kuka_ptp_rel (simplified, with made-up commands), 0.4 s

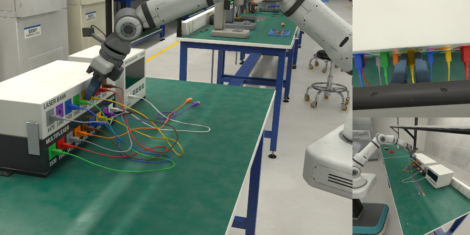R joints -40 46 68 -13 38 25, 669 475 155, 45 20 -87, 40 -91 0, 11. Torso joints 421. Base. Camera -304 1319 521, 59 -74 -32, -78 -63 3

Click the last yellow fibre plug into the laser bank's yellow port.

PTP_REL {A1 0.01, A2 -0.24, A3 0.30, A4 0.05, A5 -0.14, A6 -0.10}
GRIP(28.4)
